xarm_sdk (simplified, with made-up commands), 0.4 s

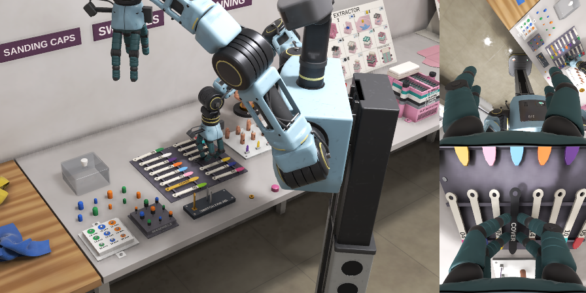R 324 -396 30, 0 0 -100, 65 -76 0, 7, tips 19 -9 131, 19 14 131, -19 12 131, -19 -11 130. L 454 140 624, 0 0 -100, 0 -100 0, 112, tips 19 66 131, 19 -66 131, -19 -66 131, -19 66 131. Base. Camera 187 1280 1168, 5 -84 -55, -100 -8 3
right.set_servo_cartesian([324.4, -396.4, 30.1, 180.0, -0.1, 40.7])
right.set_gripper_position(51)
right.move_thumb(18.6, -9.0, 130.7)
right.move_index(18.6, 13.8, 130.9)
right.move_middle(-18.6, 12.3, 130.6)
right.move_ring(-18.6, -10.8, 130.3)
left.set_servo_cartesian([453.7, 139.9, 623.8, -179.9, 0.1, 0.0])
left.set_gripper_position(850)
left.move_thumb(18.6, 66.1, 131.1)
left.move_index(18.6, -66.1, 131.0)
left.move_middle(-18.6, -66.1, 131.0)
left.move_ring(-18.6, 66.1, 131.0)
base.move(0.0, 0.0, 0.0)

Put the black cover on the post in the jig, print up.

right.set_servo_cartesian([317.7, -311.9, 68.9, 180.2, 0.6, 40.6])
right.set_gripper_position(0)
right.move_thumb(18.6, 1.2, 126.2)
right.move_index(18.6, -3.5, 124.1)
right.move_middle(-18.6, -3.0, 124.0)
right.move_ring(-18.6, 3.4, 123.9)
left.set_servo_cartesian([453.4, 140.2, 623.9, -180.0, 0.1, 0.0])
base.move(-0.1, 0.0, 0.0)
